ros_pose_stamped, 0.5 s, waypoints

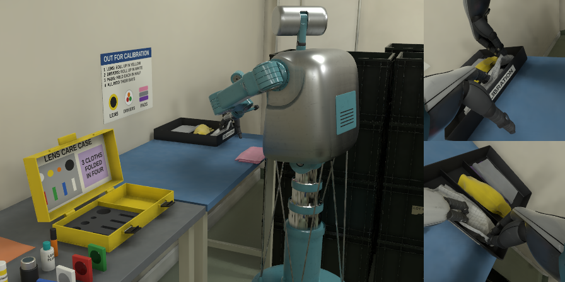R 586 -240 907, -33 -10 -94, 90 26 -34, 0, tips 13 43 125, 21 50 126, 4 49 125. L 512 -153 862, 7 -18 -98, -99 13 -9, 96, tips 16 12 123, 21 -106 124, 4 -106 126. Base. Camera -919 1759 1462, 61 -75 -26, -77 -63 1
right_pose: {position: {x: 0.5864, y: -0.2400, z: 0.9071}, orientation: {x: -0.594, y: -0.786, z: 0.140, w: 0.103}}
right_gripper: {position: 0.0000}
right_thumb: {thumb_x: 0.0128, thumb_y: 0.0426, thumb_z: 0.1247}
right_index: {index_x: 0.0211, index_y: 0.0499, index_z: 0.1255}
right_middle: {middle_x: 0.0040, middle_y: 0.0488, middle_z: 0.1250}
left_pose: {position: {x: 0.5121, y: -0.1534, z: 0.8622}, orientation: {x: 0.655, y: -0.750, z: 0.089, w: 0.032}}
left_gripper: {position: 0.0960}
left_thumb: {thumb_x: 0.0155, thumb_y: 0.0125, thumb_z: 0.1229}
left_index: {index_x: 0.0213, index_y: -0.1057, index_z: 0.1239}
left_middle: {middle_x: 0.0040, middle_y: -0.1059, middle_z: 0.1256}
base: {forward: 0.0000, left: 0.0000, turn_left: 0.000}

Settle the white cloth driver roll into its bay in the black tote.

right_pose: {position: {x: 0.5832, y: -0.2396, z: 0.9039}, orientation: {x: -0.594, y: -0.785, z: 0.141, w: 0.103}}
right_thumb: {thumb_x: 0.0158, thumb_y: 0.0548, thumb_z: 0.1207}
right_index: {index_x: 0.0200, index_y: 0.0414, index_z: 0.1223}
right_middle: {middle_x: 0.0043, middle_y: 0.0463, middle_z: 0.1237}
left_pose: {position: {x: 0.5063, y: -0.1512, z: 0.8600}, orientation: {x: 0.654, y: -0.750, z: 0.096, w: 0.019}}
left_thumb: {thumb_x: 0.0156, thumb_y: 0.0122, thumb_z: 0.1234}
left_index: {index_x: 0.0212, index_y: -0.1049, index_z: 0.1245}
left_middle: {middle_x: 0.0040, middle_y: -0.1057, middle_z: 0.1256}
base: {forward: -0.0001, left: 0.0000, turn_left: 0.000}
